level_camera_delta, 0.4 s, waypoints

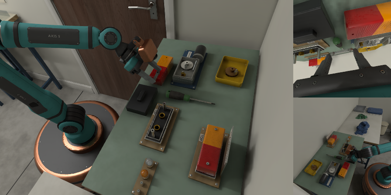R -48 595 588, 69 67 -29, 39 1 92, 62. Camera 693, -11 78 62, 99 14 0

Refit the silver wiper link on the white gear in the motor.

R604497551500500499490
